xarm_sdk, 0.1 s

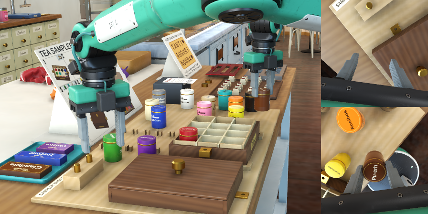R 399 -256 105, 1 0 -100, -71 -71 0, 43. L 641 348 130, 0 -1 -100, -70 -71 1, 63. Base. Camera 231 1196 451, 31 -92 -26, -95 -31 -3
right.set_servo_cartesian([398.6, -255.5, 104.7, -179.8, -0.4, -45.0])
right.set_gripper_position(336)
left.set_servo_cartesian([641.0, 348.4, 129.8, 179.6, -0.3, -44.6])
left.set_gripper_position(485)
base.move(0.0, 0.0, 0.0)

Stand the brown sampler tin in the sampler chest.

right.set_servo_cartesian([407.8, -234.8, 148.0, -180.0, -0.3, -45.0])
right.set_gripper_position(273)
left.set_servo_cartesian([640.5, 348.4, 130.0, 179.6, -0.4, -44.6])
base.move(-0.2, 0.0, 0.0)
